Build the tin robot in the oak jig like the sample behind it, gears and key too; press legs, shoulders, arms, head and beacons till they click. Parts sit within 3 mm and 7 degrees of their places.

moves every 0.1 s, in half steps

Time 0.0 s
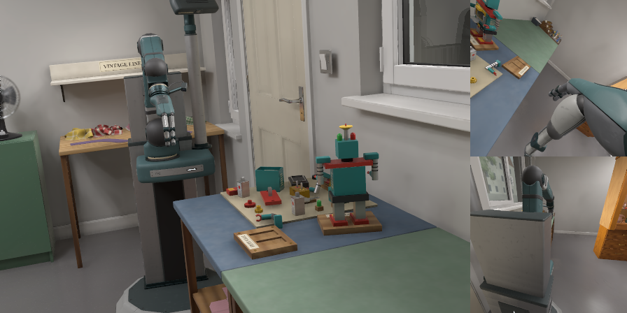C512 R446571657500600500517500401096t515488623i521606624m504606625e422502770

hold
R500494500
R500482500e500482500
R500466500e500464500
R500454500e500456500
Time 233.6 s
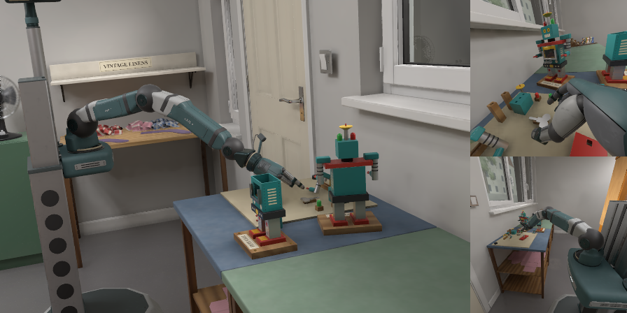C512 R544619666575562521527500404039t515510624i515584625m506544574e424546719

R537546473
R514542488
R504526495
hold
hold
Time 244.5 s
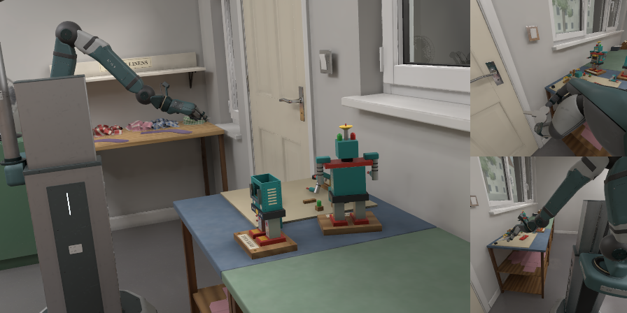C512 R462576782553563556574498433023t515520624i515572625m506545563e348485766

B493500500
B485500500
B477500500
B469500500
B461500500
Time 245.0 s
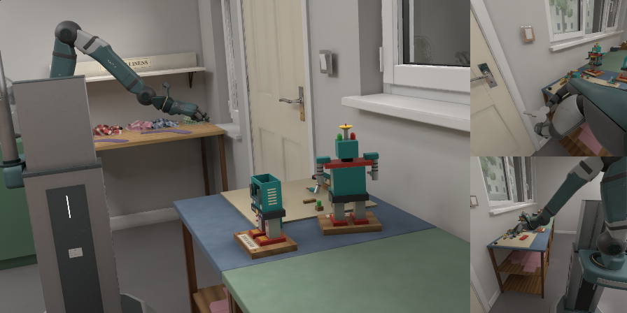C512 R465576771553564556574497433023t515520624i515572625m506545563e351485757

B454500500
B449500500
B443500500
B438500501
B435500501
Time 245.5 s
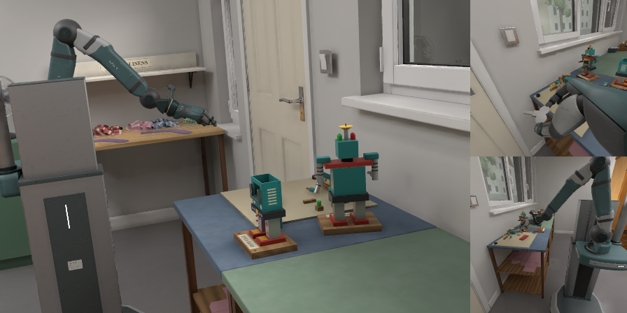C512 R473576741553563557574498433023t515520624i515572625m506545563e358485729

B432500501
B430500501
B430500501
B430500501
B431500501
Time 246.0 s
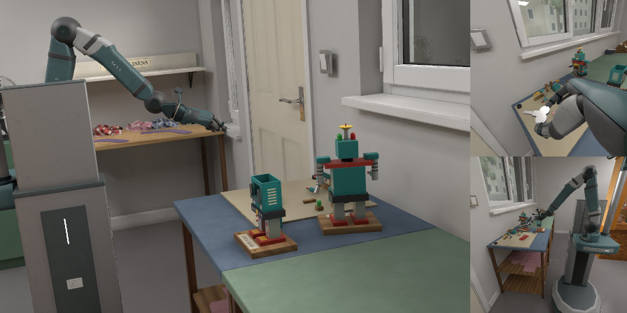C512 R483576705553563557575498434023t515520624i515572625m506545563e368485692

B434500501
B437500500
B441500500
B446500500
B451500501
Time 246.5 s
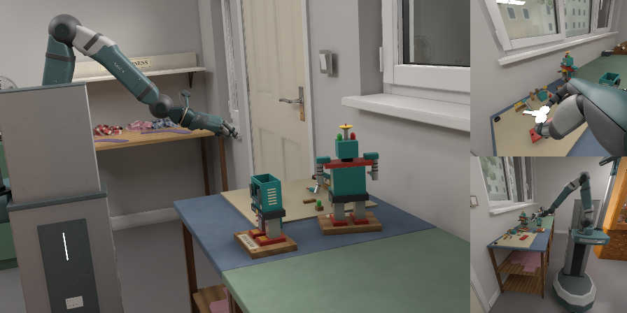C512 R491576674552563557575498434023t515520624i515572625m506545563e377485660

B458500501
B465500501
B473500500
B481500500
B489500500
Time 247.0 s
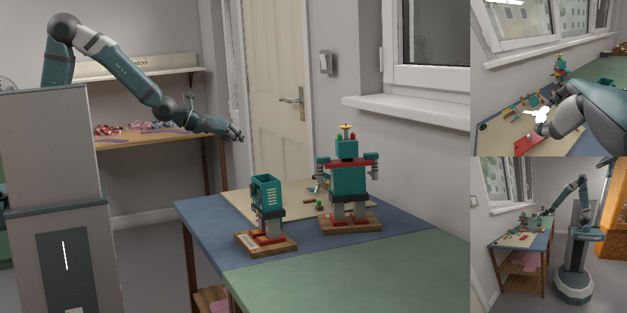C512 R496576659552563557575498434023t515520624i515572625m506545563e382485643

B496500498
B500500490
B501500477
B501500463
R501500498 B500500451
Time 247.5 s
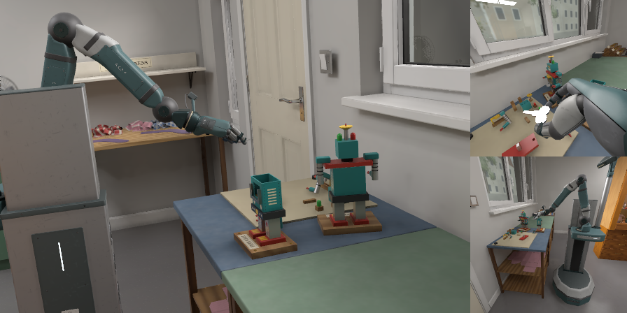C512 R498576648557563552569498428023t515520624i515572625m506545563e383485641

R501500498 B500500441
B500500434
B500500428
R500500500500500500500 B500500426
B500500426
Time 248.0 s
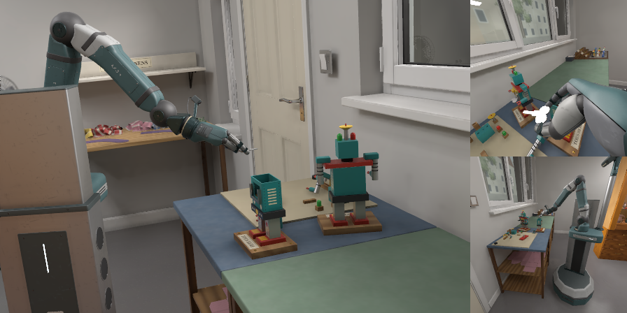C512 R499576612568564536548498412023t515520624i515572625m506545563e386485636

B500500428
B500500434
B500500442
B500500451
B500500462
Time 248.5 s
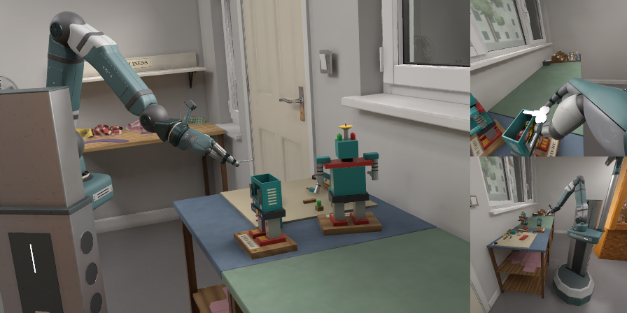C512 R492576583575564520527498404023t515520624i515572625m506545563e388485631

B500500475
R500498502 B500500489
hold
hold
hold
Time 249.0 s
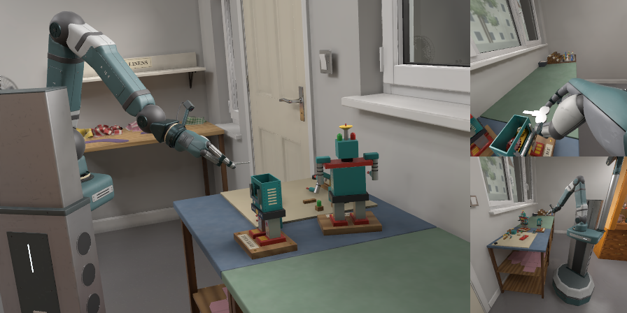C512 R491576579575563517524498403023t515520624i515572625m506545563e388485630

R496530502
R492562506502502500500
R490584508504502498500
R488592510504502498500
R488594510504502498500
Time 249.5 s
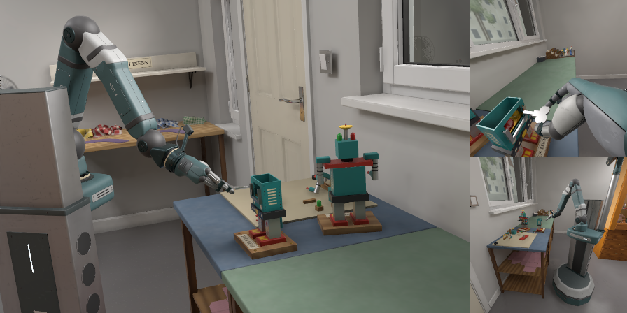C512 R489595581576562518523500403023t515520624i515572625m506545563e399489624

R490586510
R504560508502500500500
R518530508502498500500
R516512506
R506502504500498500500
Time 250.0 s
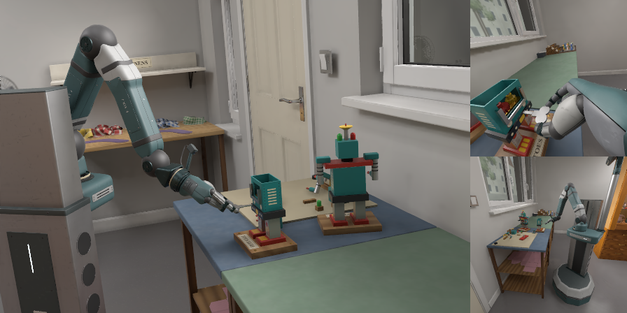C512 R491606583576561520524501403023t515520624i515572625m506545563e410496618

hold
hold
R506504502502500498500
R514508506
R514508506502498498500
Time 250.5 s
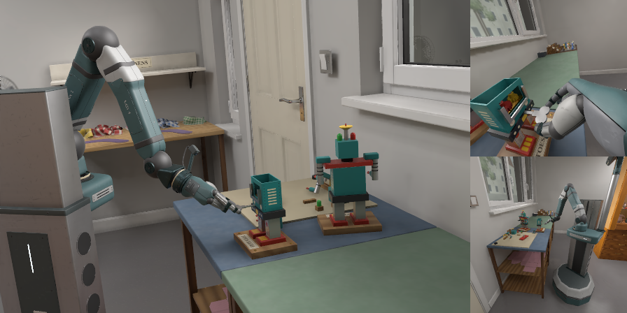C512 R492607584577561521525502403023t515520624i515572625m506545563e412496618

R512506504
R506504502
R502502502
hold
hold
R500506500
